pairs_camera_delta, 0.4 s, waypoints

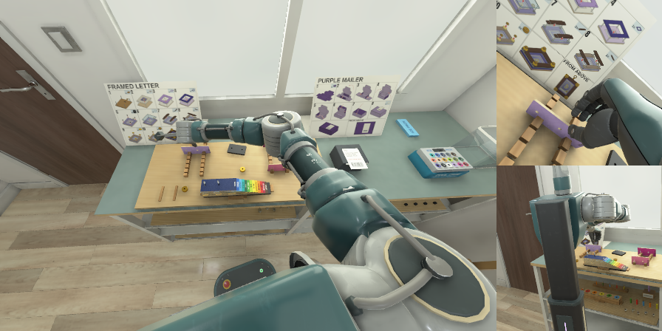R -249 -109 775, -5 47 88, -18 -87 46, 12, tips 15 33 125, 21 60 125, 4 61 126, -13 61 122, -27 63 109. Base. Head -18 56. Camera 1466, 0 -56 -83

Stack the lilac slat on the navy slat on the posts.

position x=-1 y=+17 z=+29 rotation rx=+1.1 ry=+0.1 rz=+0.5 grip=+1 thumb thumb_x=+0 thumb_y=+0 thumb_z=+0 index index_x=+0 index_y=+0 index_z=+0 middle middle_x=-1 middle_y=+0 middle_z=+0 little little_x=+0 little_y=+0 little_z=+0 | base forward=+0 left=+0 turn_left=+0.0
